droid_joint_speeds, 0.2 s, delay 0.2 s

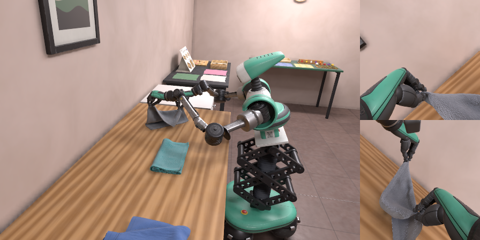R joints 82 30 -55 116 28 -90 55, 595 -29 917, 31 5 -95, 94 13 31, 0, tips 15 36 126, 25 48 125, 4 50 125, -10 43 56, -22 42 51. L joints 84 39 -49 95 33 -53 36, 745 138 982, 58 -13 -81, -78 19 -59, 0, tips 15 -36 125, 25 -50 125, 2 -47 125, -10 -43 56, -22 -42 51. Torso joints 121. Base. Camera 261 1647 1540, 18 -90 -39, -98 -21 3

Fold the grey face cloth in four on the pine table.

[-0.06, 0.23, 0.15, 0.22, 0.01, 0.05, -0.01, 1.00, 0.000, 0.000, 0.000, 0.000, 0.000, 0.000, 0.000, 0.000, 0.000, 0.000, 0.000, 0.000, 0.000, 0.000, 0.000, -0.02, 0.07, 0.03, 0.17, 0.05, -0.11, 0.03, 1.00, 0.000, 0.000, 0.000, 0.000, 0.000, 0.000, 0.000, 0.000, 0.000, 0.000, 0.000, 0.000, 0.000, 0.000, 0.000, 0.000, 0.000, 0.000, 0.00]
